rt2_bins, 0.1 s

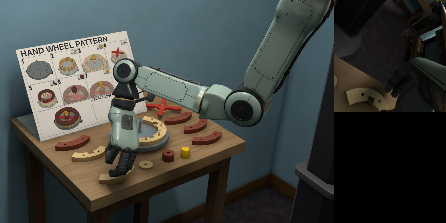R 407 325 60, 29 28 -92, -95 17 -25, 38, tips 20 27 149, 31 84 150, 8 84 150, -14 49 79. Base. Camera -702 858 854, 75 -48 -45, -51 -86 6

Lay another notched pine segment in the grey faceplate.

0 128 129 128 122 134 128 172 128 128 128 128 128 128 128 128 128 128 128 128 128 128 128
